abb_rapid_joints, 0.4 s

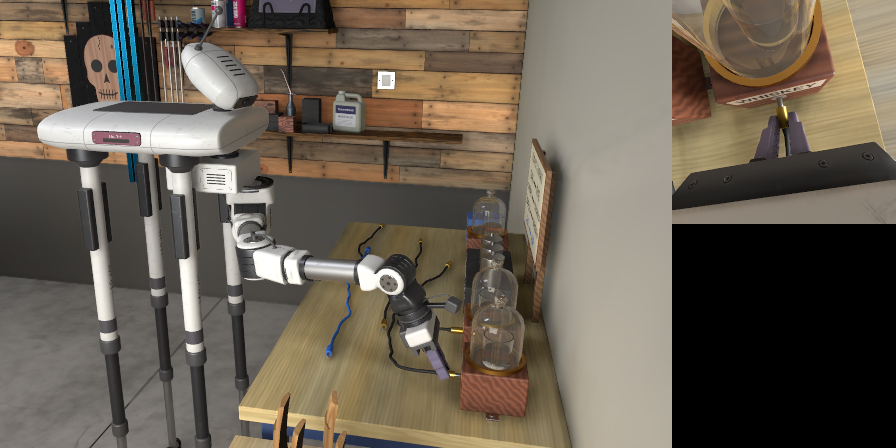R joints 74 93 -83 56 -84 71 -18, 808 -476 47, 46 0 -89, 0 -100 0, 14. Torso joints 544. Base. Camera 822 -1597 728, -20 93 -32, 98 21 1
MoveAbsJ [73.7,92.9,-82.5,56.2,-83.6,71.4,-18.0], vmax, fine, tool0;
g_MoveTo 14.0;
Set_torso [543.7];
Set_base [0.0,0.0,0.0];

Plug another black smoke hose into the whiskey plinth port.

MoveAbsJ [70.6,92.3,-82.0,52.6,-83.4,70.0,-19.6], vmax, fine, tool0;
g_MoveTo 0.0;
Set_base [-0.4,0.0,-0.1];
